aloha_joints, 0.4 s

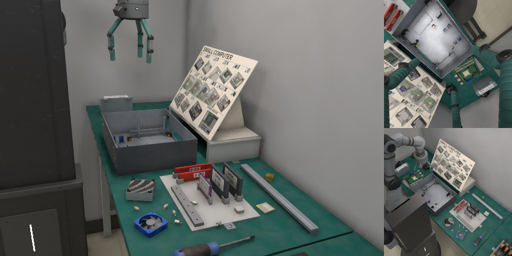R joints 29 60 4 122 -17 63 -106, 202 -341 314, 0 0 -100, 0 100 0, 128. Torso joints 858. Base. Camera -900 -103 491, 86 -37 -35, -37 -93 5
[0.505, 1.052, 0.073, 2.129, -0.297, 1.100, -1.855, 1.00, 0.858, 0.000, 0.000, 0.000]

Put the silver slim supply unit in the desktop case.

[0.454, 1.032, 0.080, 2.106, -0.304, 1.119, -1.728, 0.69, 0.858, 0.000, 0.000, 0.000]
